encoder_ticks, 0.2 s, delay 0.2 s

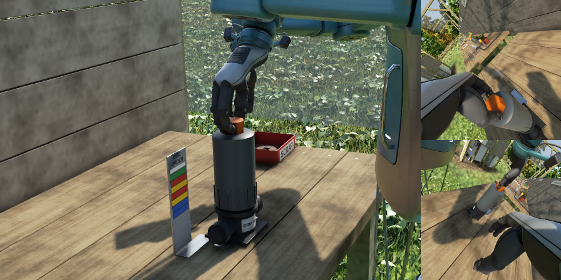R joints 48 64 -44 112 95 -68 -40, 423 -248 175, 0 0 -100, 25 97 0, 69, tips 15 4 125, 21 88 125, 4 89 125. L joints 103 -5 -101 94 84 -114 161, 410 2 222, 0 0 -100, -42 -91 0, 33, tips 15 -23 124, 20 -72 125, 4 -71 124. Torso joints 323. Base. Camera 264 1024 509, 17 -94 -30, -98 -17 -5
2598,2778,1542,3317,3134,1277,1589,69,15,4,125,21,88,125,4,89,125,3221,1997,902,3116,3006,755,3883,33,15,-23,124,20,-72,125,4,-71,124,323,0,0,2048

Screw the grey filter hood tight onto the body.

2599,2777,1541,3316,3133,1276,1590,69,14,5,125,21,89,125,5,89,125,3251,2148,878,3387,2752,952,3465,18,19,-60,109,20,-46,117,4,-58,120,323,0,0,2048
